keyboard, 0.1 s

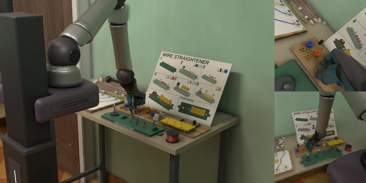R -17 617 1664, 0 100 0, 43 0 90, 2, tips 15 34 124, 16 59 125, 7 43 73, -10 41 65, -21 39 59. Base. Camera 632, 0 30 95, 100 0 0

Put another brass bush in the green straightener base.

> r5 s1 x2 middle 0 0 -1 ring 0 0 -1 little 0 -1 -1
